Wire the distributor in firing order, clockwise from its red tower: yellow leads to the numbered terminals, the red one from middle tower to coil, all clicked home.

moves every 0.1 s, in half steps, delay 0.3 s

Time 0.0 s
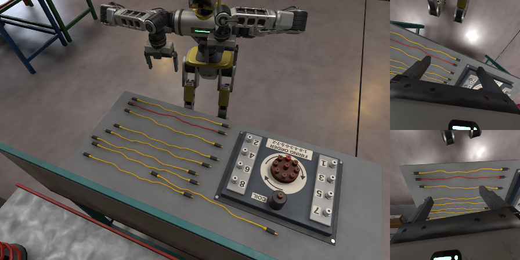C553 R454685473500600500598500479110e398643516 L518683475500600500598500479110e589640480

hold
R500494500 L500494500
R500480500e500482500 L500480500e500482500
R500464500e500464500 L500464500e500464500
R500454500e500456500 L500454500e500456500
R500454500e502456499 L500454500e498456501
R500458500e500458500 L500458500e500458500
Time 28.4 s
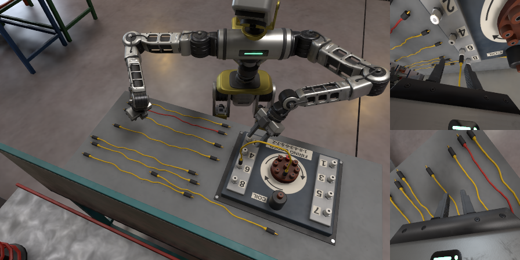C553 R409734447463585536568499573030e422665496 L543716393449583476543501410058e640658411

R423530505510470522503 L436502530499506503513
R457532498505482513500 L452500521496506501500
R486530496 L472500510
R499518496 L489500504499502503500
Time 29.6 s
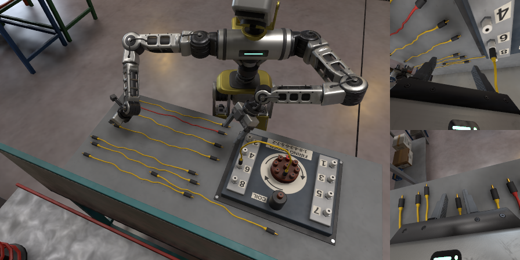C553 R381745450432567530540500592030e422666493 L523716402447582478538499407084e623660405

R502538499
R502534499
R502526499
R502518499
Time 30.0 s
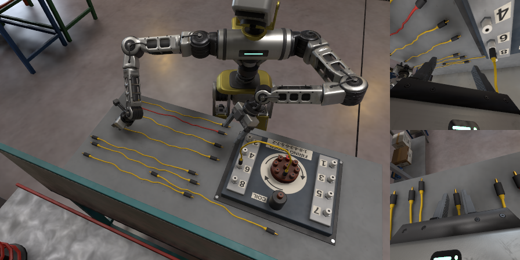C553 R382753450432567529539500592030e421667488 L523716402447582478538499407084e623660405

hold
R500502500500500500470
hold
hold
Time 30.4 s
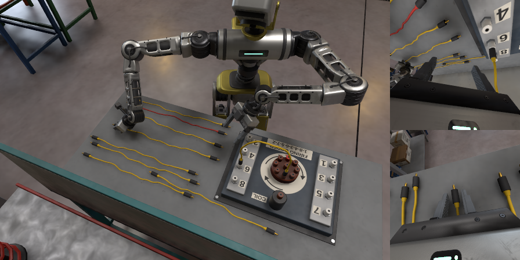C553 R382757450432567529539500592030e421668485 L523716402447582478538499407084e623660405

hold
R500498500
R500486500
R498468501499500496500
R492444507494504487500
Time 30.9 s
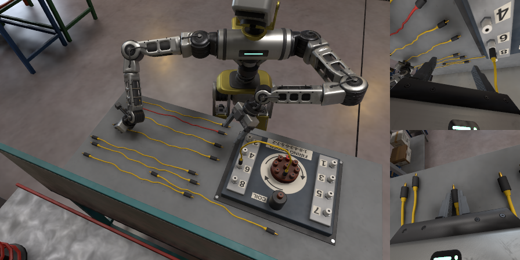C553 R382757450432567529539500592015e421668485 L523716402447582478538499407084e623660405

R485422511488508477500
R484406514483512462500e513490588
R489398510477518451500e520504578
R508396497469522445500e513510551
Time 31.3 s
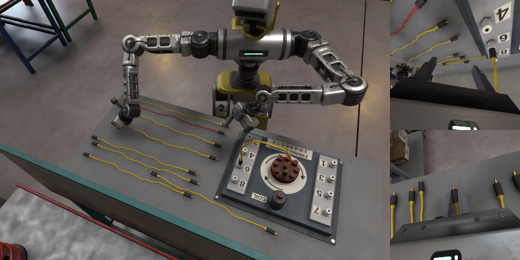C553 R380745451439575528542500591015e422665496 L523716402447582478538499407084e623660405

R532400483464526443500e508514525
R561410467462530443500e503512508
R583418451459532446500e501510502
R596426442461532454500e502510506
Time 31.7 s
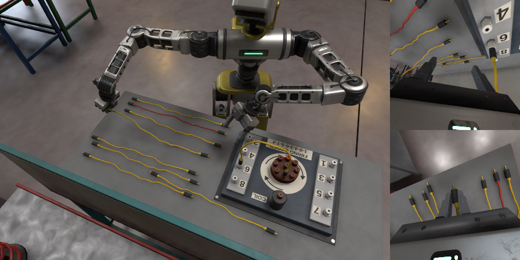C553 R384719450484598510559501581015e425667509 L523716402447582478538499407084e623660405

R601430438464532462500e506516511
R603430436469532470500
R601428432473530477500
R597428431477528482500
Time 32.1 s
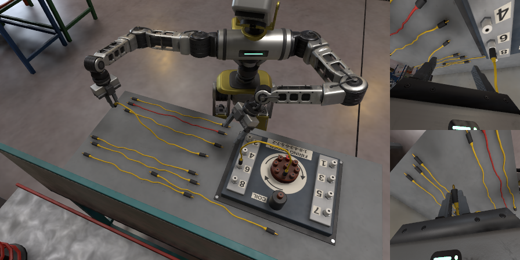C553 R405702437515597481577501564015e426670510 L523716402447582478538499407084e623660405

R593424432483528487500
R591422439489526491500
R593422445492522494500e484486446
R592426454495516497500
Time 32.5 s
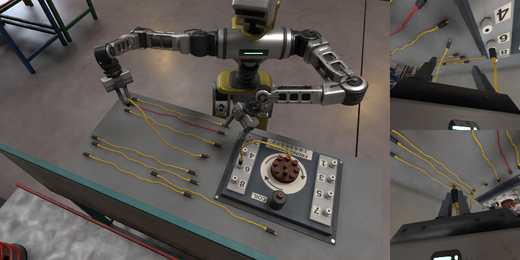C553 R426686423519591463589500546015e425669508 L523716402447582478538499407084e623660405

R590432465497512499500
R586442479
R583450489499502498500
R575458496 L496508499
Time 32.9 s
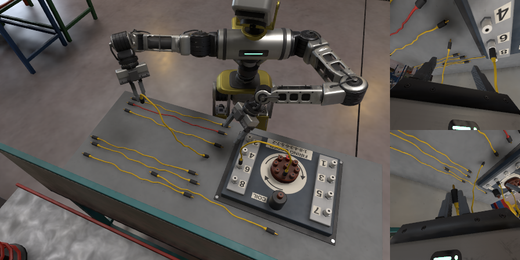C553 R443671415516589458593500536015e422665495 L523716402447582478538499407084e623660405

R568466502502498499500 L489520498
R559472505 L477540493502500499500
R551480508502496499500 L467556490
R539486508500496500500 L460570488
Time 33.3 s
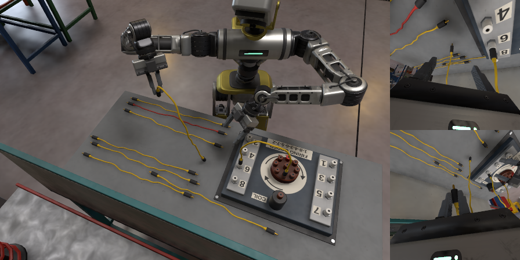C553 R460662414516589458593500536015e421659484 L522718402447582478538499407084e622661404

R527490506 L456578488e451550498
R520492504500498500500 L458574489e449542500
R516494503 L463562489
R510496503500498500500 L474544492
